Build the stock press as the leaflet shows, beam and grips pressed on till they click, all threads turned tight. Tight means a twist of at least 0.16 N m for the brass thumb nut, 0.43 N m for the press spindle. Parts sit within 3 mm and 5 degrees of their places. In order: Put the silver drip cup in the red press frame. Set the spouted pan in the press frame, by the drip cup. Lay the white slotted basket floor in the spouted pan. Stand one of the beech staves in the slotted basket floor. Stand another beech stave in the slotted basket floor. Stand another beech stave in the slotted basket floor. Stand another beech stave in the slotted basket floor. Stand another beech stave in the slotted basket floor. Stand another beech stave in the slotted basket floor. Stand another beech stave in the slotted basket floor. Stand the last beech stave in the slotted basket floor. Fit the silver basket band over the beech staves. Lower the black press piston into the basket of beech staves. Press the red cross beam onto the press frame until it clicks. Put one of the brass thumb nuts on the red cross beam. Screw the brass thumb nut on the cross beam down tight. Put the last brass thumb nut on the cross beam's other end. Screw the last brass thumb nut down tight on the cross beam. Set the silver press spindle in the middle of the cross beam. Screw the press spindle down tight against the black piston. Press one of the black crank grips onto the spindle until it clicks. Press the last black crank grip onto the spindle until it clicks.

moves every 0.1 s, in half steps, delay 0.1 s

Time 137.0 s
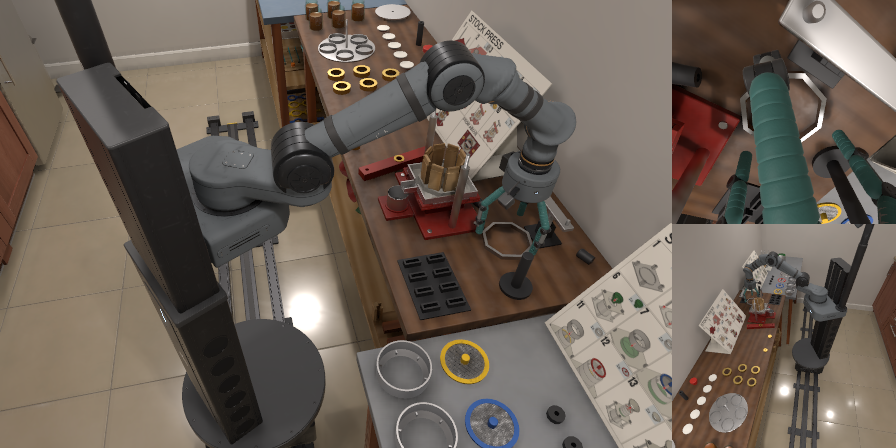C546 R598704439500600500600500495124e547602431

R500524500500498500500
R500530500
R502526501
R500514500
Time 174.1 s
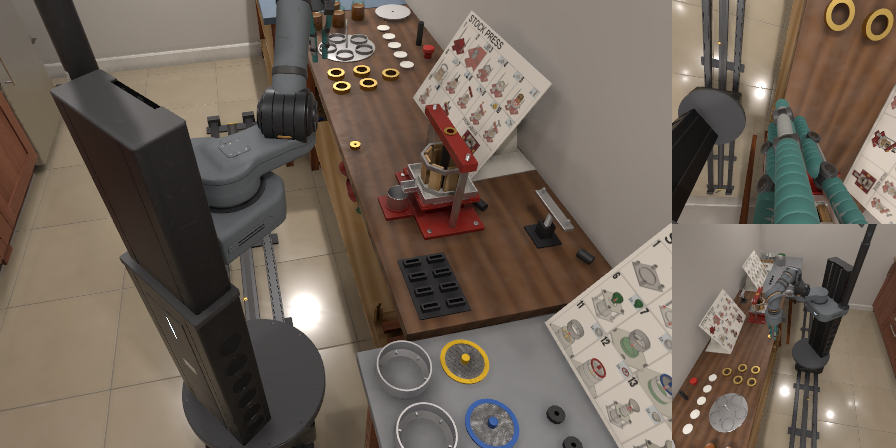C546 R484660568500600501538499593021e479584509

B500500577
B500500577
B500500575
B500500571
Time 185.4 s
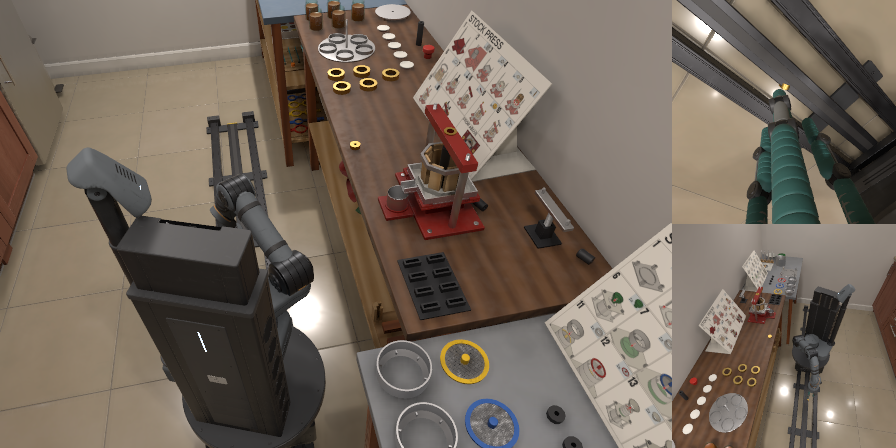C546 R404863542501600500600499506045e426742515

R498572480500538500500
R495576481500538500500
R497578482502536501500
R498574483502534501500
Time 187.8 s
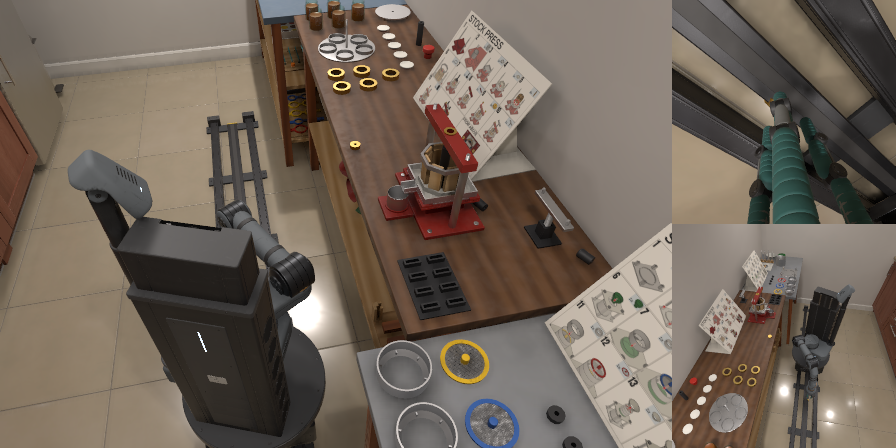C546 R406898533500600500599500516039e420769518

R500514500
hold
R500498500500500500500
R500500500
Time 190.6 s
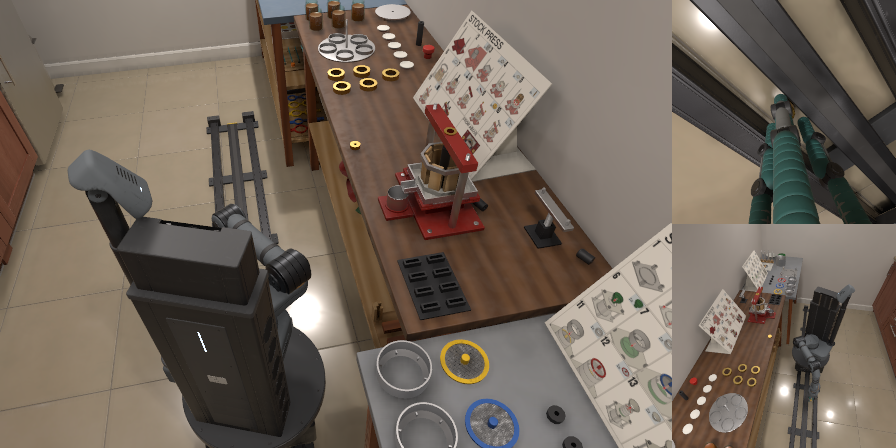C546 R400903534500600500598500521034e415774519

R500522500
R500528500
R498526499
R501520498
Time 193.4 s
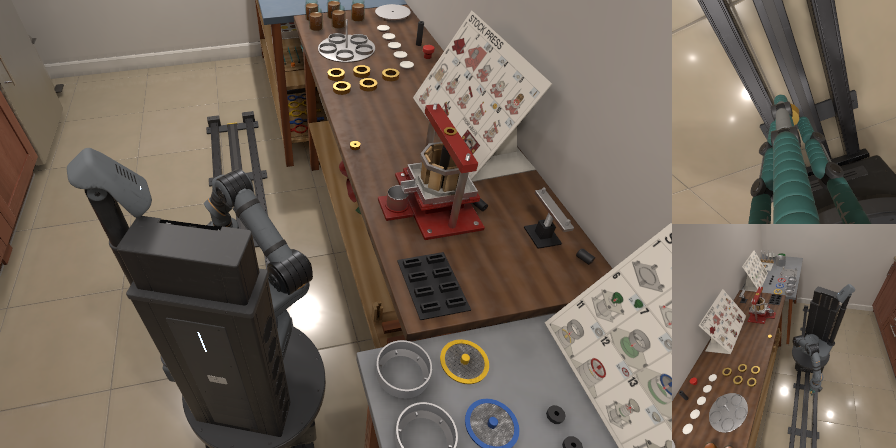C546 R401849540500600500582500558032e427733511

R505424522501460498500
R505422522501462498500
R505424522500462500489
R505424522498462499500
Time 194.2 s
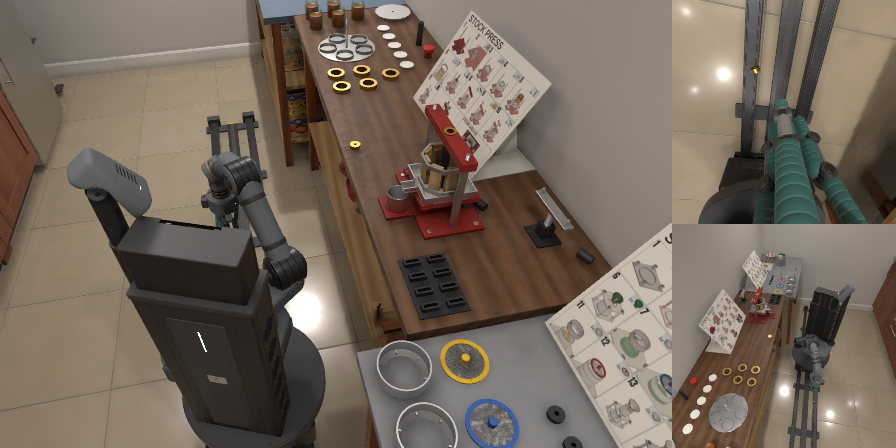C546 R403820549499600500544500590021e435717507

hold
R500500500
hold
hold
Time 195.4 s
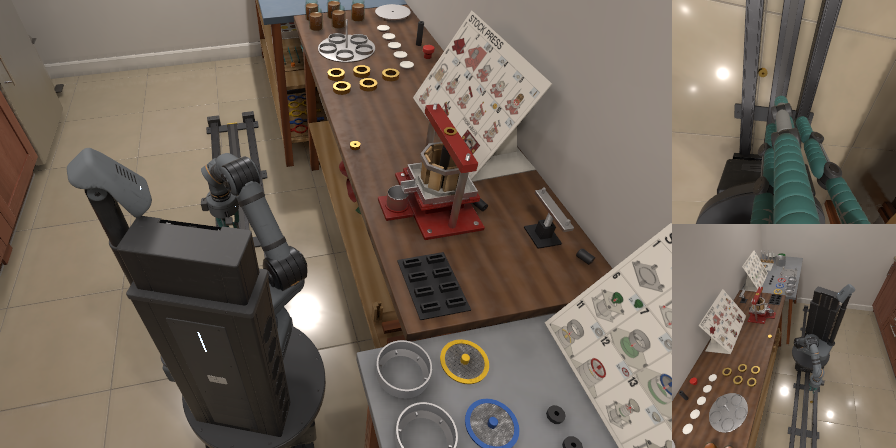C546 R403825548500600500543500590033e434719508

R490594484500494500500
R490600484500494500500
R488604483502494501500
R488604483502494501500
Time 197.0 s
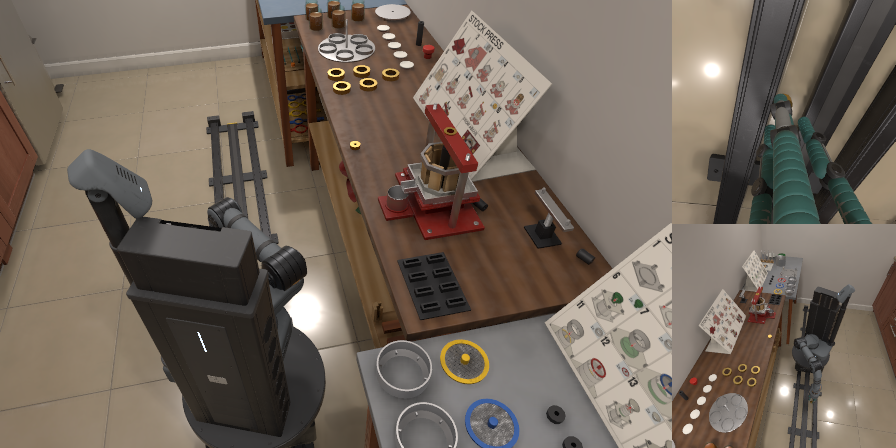C546 R396898538500600500531500595034e412770522

R500500500
hold
hold
R502498501500500500466
R500496503502500501500
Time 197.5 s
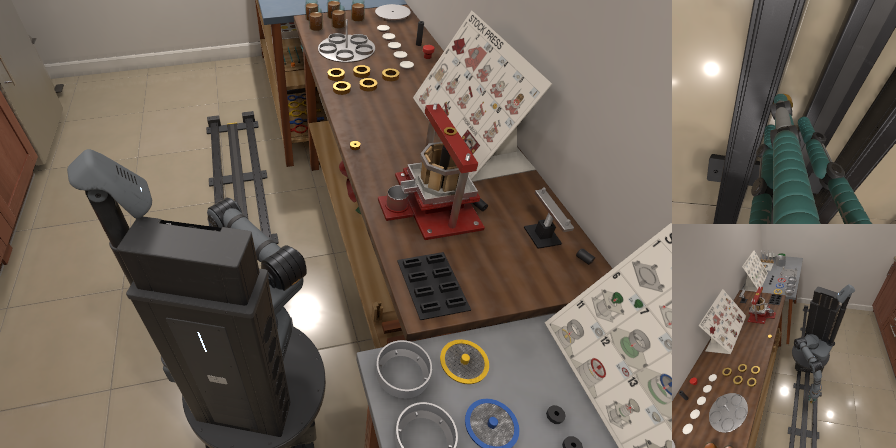C546 R396898538501600500531500595034e412770522

hold
R500498500500492500500
R500500500500454500500
R500500500500414500500
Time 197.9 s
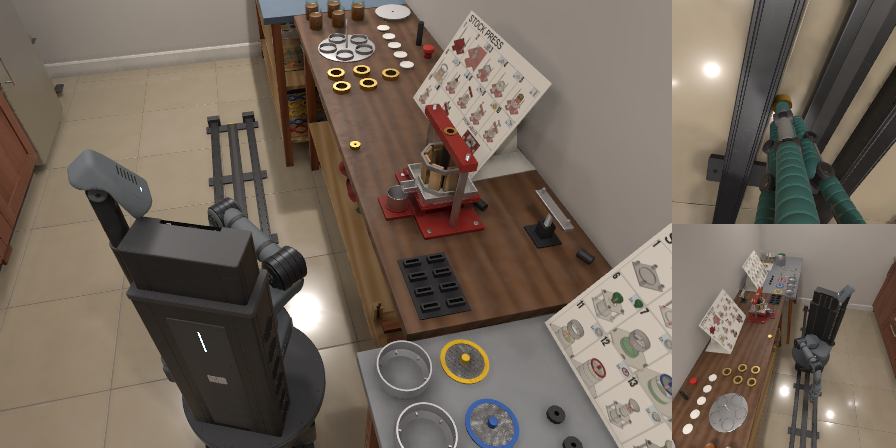C546 R396898538500600500529500596011e412770522

R500500500500392500500
R499500502500392500500
R500500500500412500500
R500500500501434498500
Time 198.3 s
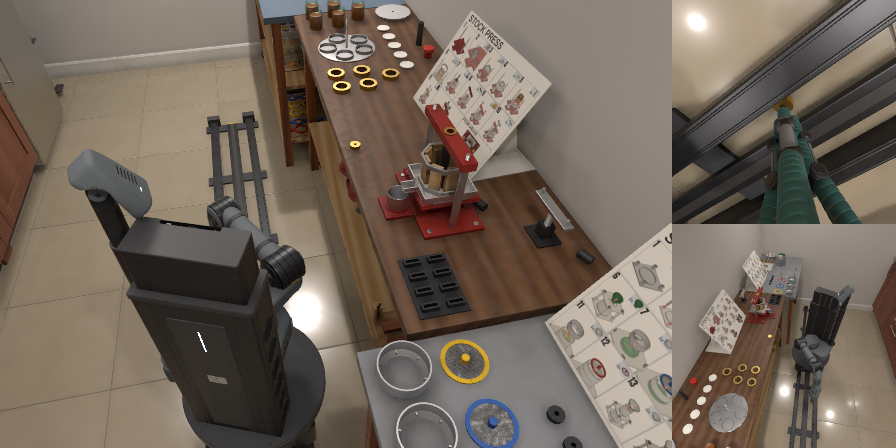C546 R396898538500600500459500591002e411769523

R500506500501462498500
R500514500
R500522500
R499524502
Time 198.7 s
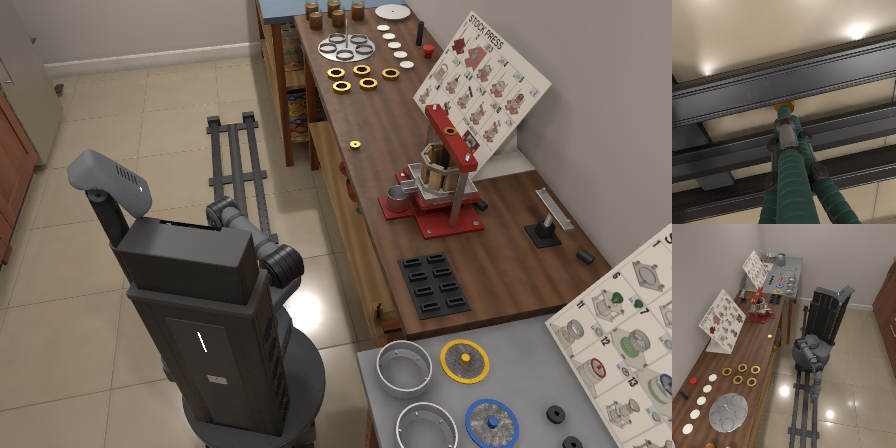C546 R396899538500600500433500574002e410770523

R500522500
R500516500
R500510500
hold
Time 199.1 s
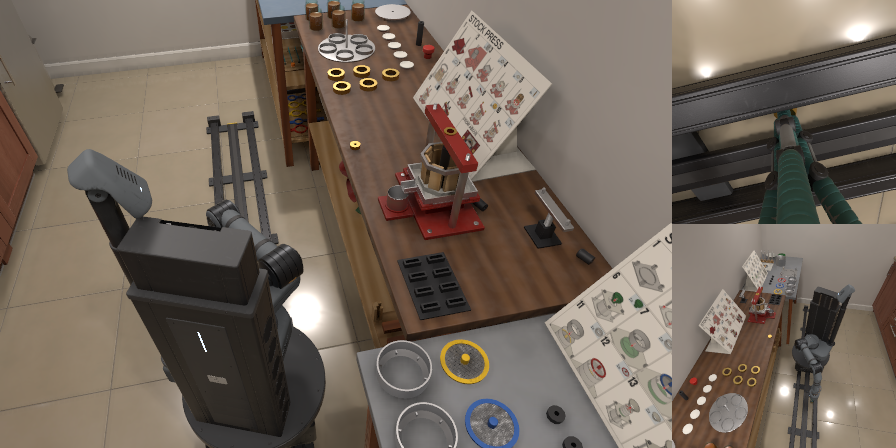C546 R396904538500600500433500574002e410774524

hold
hold
R499502504
R497504510
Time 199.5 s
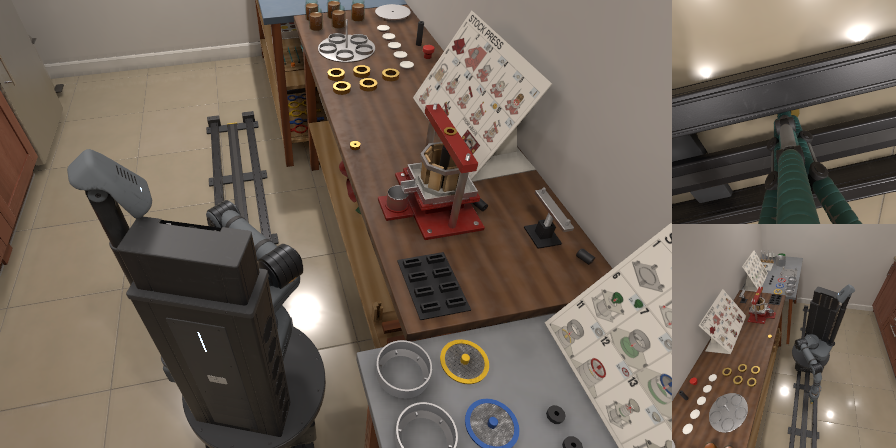C546 R396904538500600500433500574002e410775524

R496506507
R499508502
R500506500
R500504500
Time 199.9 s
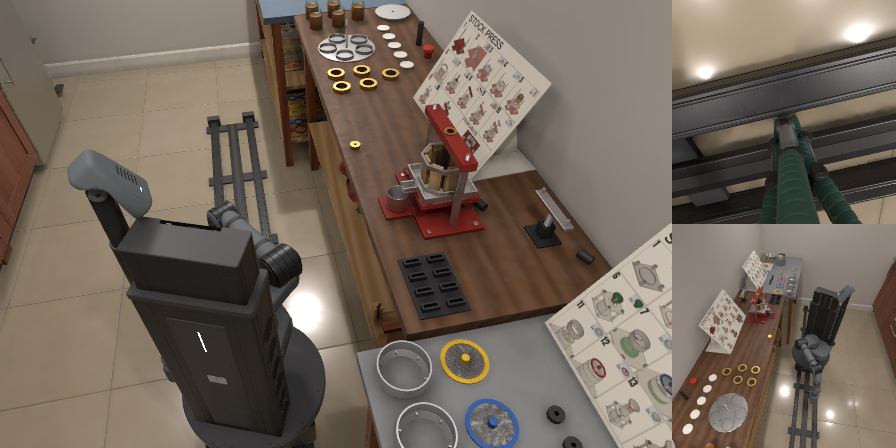C546 R395905539500600500433500574002e410776525

R503504503
R506504502
R510504503
R516504503
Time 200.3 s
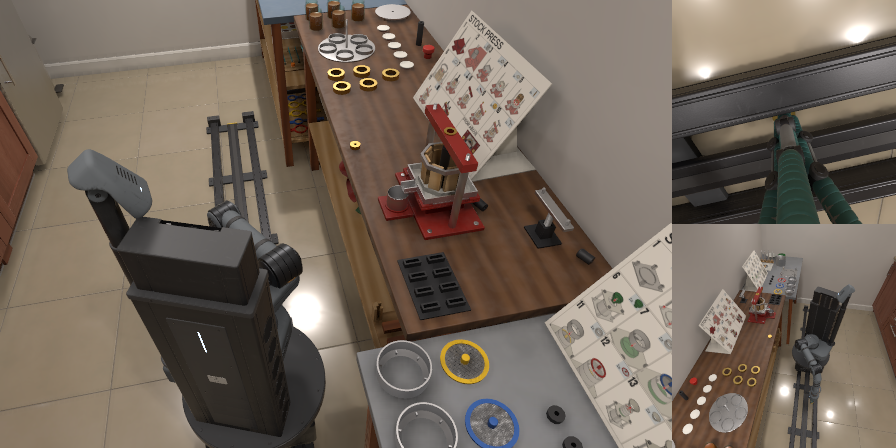C546 R396905540500600500433500574002e410776525

R517504501
R517504501
R514504502498500499500
R513504500
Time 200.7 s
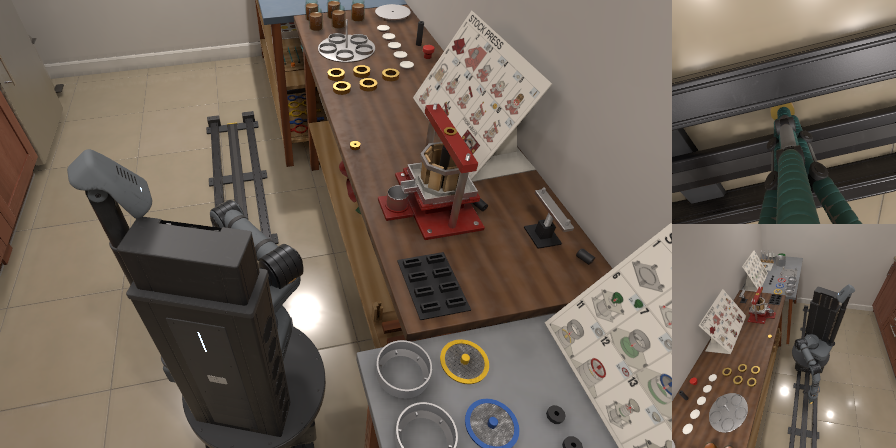C546 R399905540500600500433500574002e412776526

R508502499
R504498498
R497492500
R493486499500500500531
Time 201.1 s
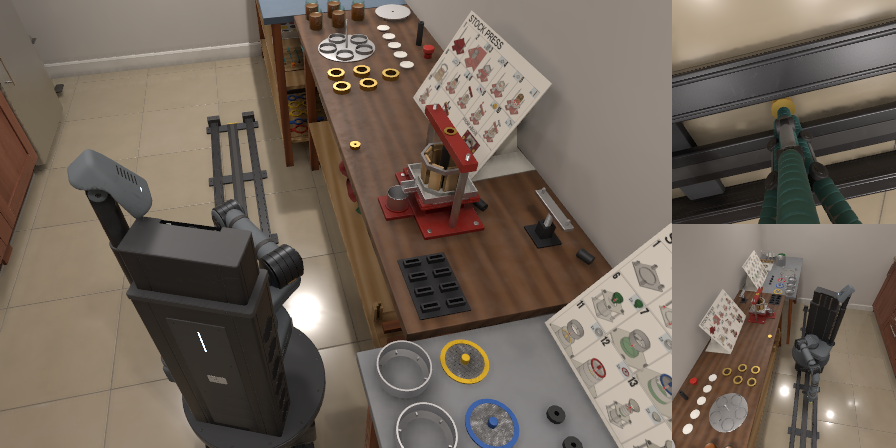C546 R400905540500600500433500574002e413776526

R494490498
hold
hold
hold
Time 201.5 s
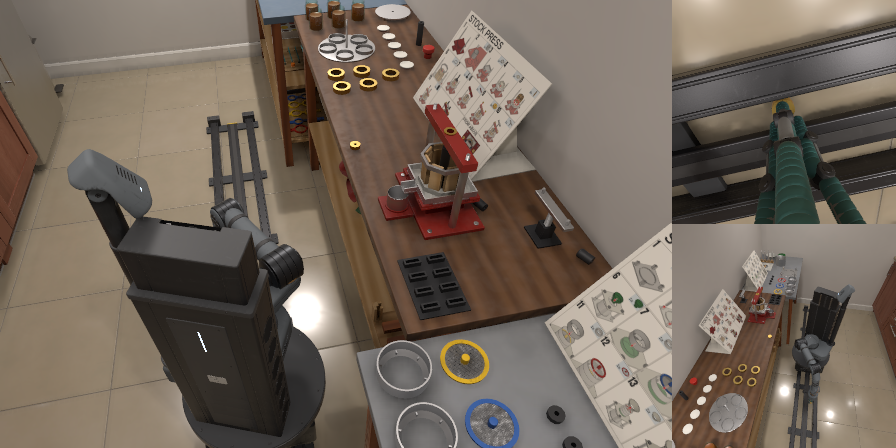C546 R399904540500600500433500574020e412774526

hold
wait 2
R500500500500500500475
hold
hold
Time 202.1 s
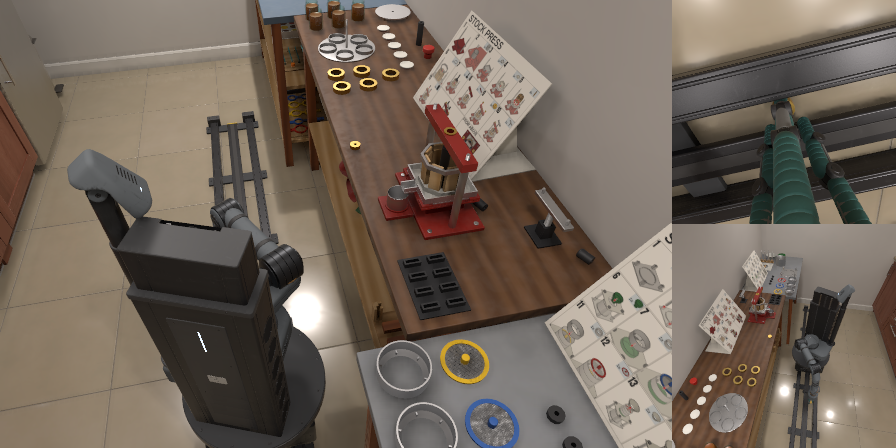C546 R399904540500600500433500574032e412774526

hold
hold
hold
R494500495
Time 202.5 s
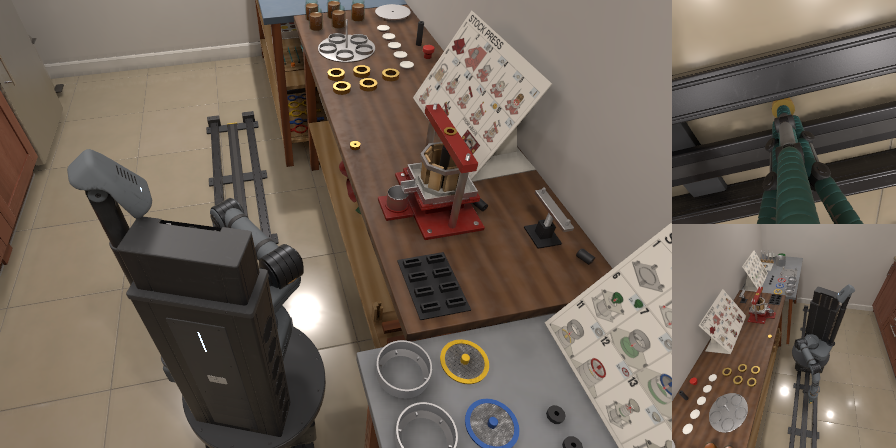C546 R399904540500600500433500574006e412774526

R484504482
R483508480
R491510490
R497508497
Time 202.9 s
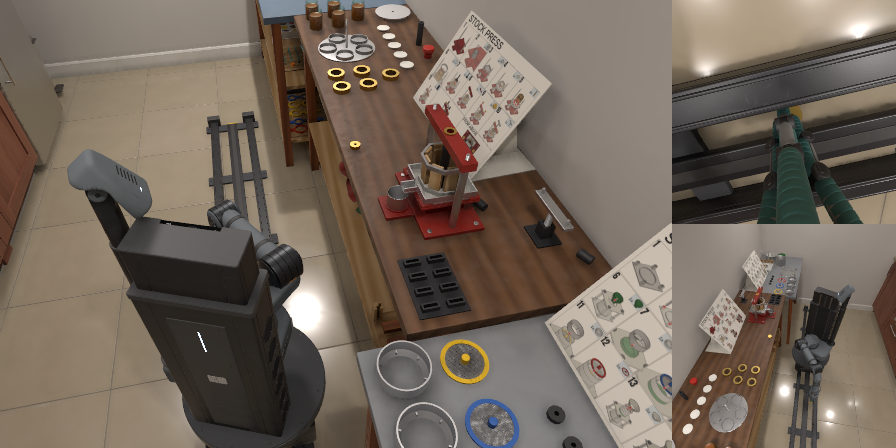C546 R397904537500600500433500574006e410775524

R500508500
R502506501
R504506501
R509506502
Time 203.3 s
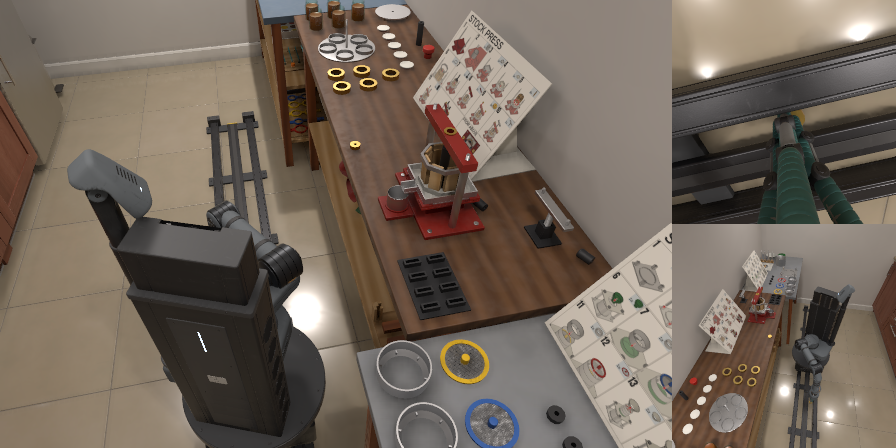C546 R396905537500600500433500574006e410776524

R514506502
R514504499
R510500498
R506496502
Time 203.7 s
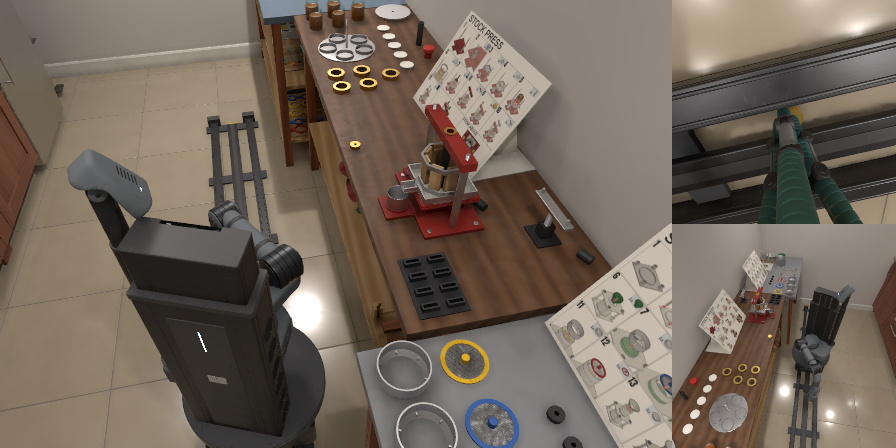C546 R398905538500600500433499574006e411776524

R504488514
R503488518500500500527
hold
R500498503
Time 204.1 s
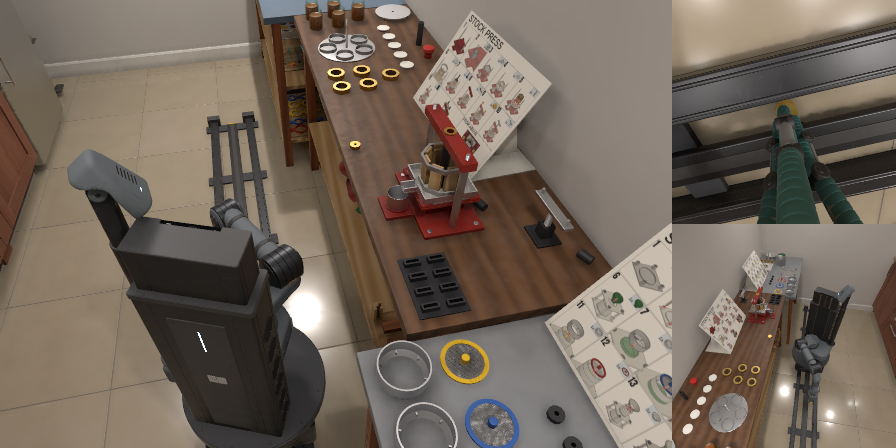C546 R399904540500600500433500574008e412774526

hold
hold
hold
hold
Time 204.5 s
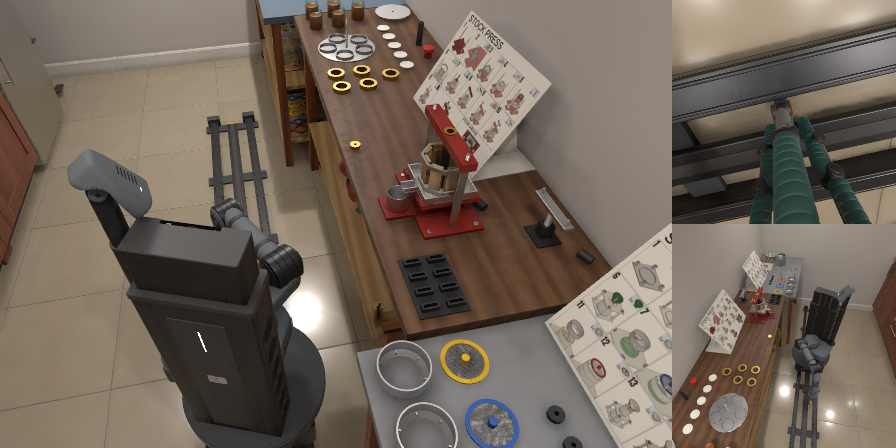C546 R399903540500600500433500574033e412774526

hold
R500502500498500509500
R500504500496500517500
R500508500
R497510500499500507500
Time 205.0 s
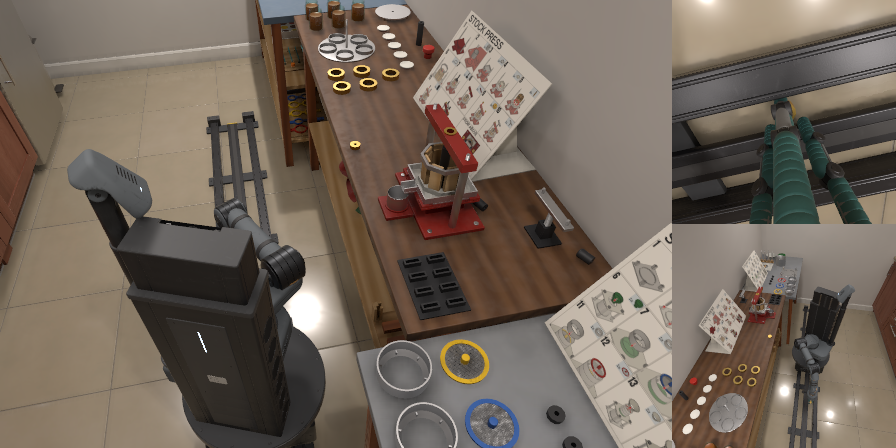C546 R399904540494600498433497574033e417775525

R497514500
R502514501
R501516498
R503520500
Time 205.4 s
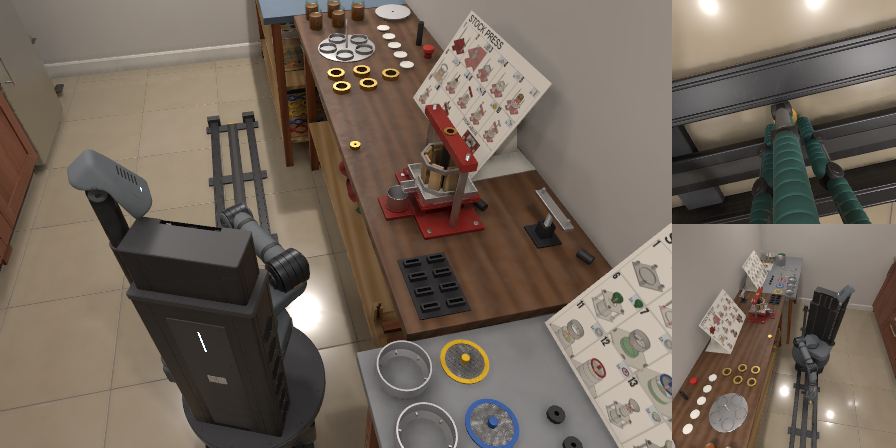C546 R398906540491600498433495574033e420778524

R503520500
hold
hold
hold
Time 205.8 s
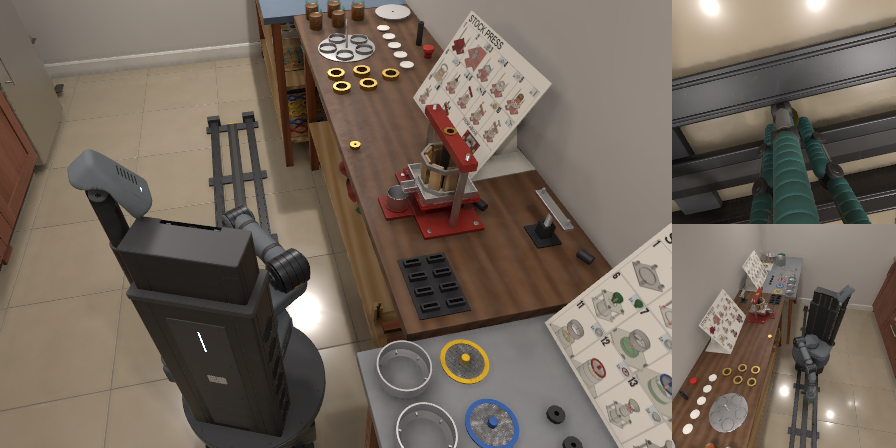C546 R399908540490600498433495574033e421780524

hold
R503502500501500493500
R504502501502500488500
R504502501503500487500
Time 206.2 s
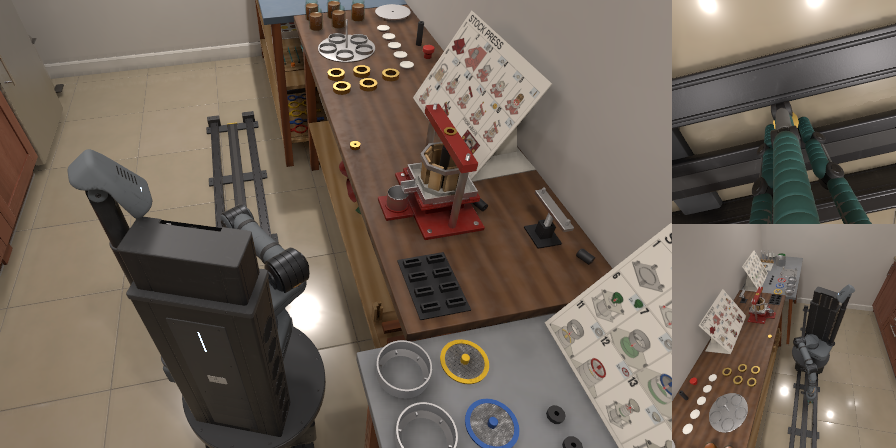C546 R399908540492600498433496574033e419780525

R502500501502500488504
R498498499501500493500
hold
hold
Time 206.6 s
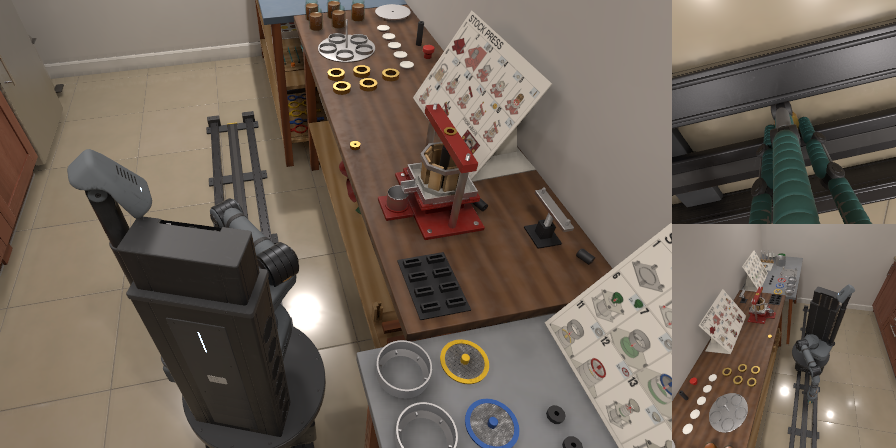C546 R400908541500600499433500574036e411777529

hold
hold
R504502501
R506502502
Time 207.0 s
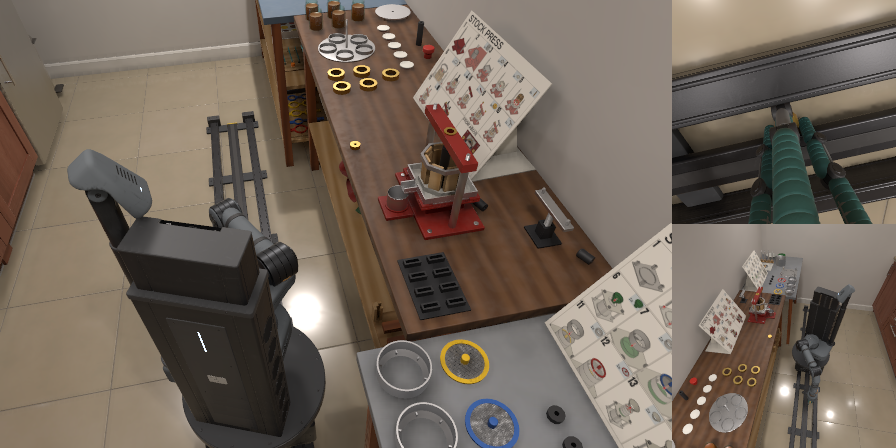C546 R400908541500600500433500574036e410777529

hold
R502500501
R500500500500500500484
hold
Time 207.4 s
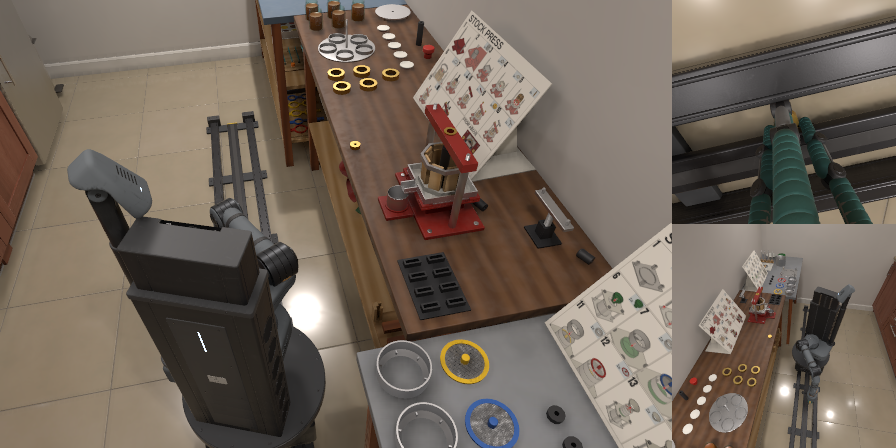C546 R400908541500600500433500574037e411778529

hold
hold
hold
hold
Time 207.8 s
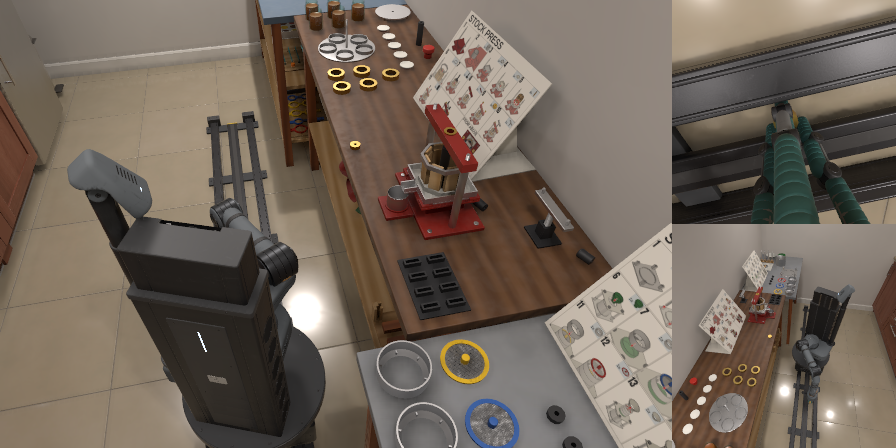C546 R400908541500600500433500574028e411778529

hold
R500500500500500500490
hold
hold
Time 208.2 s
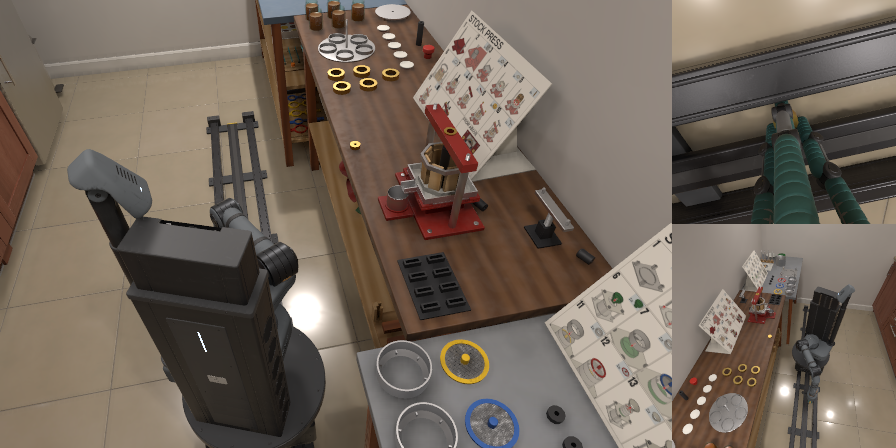C546 R400908541500600500433500574027e411778529

hold
R497496500
R496492499
R494486498
